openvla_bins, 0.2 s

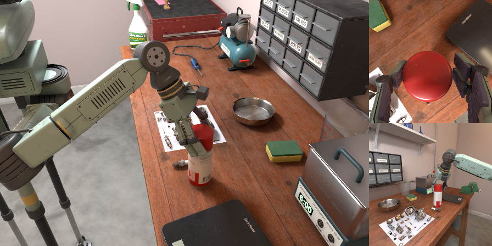R 48 42 773, 50 77 40, -40 61 -68, 74. Camera 645, -1 -81 -59

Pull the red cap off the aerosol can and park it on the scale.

126 124 128 117 125 132 158
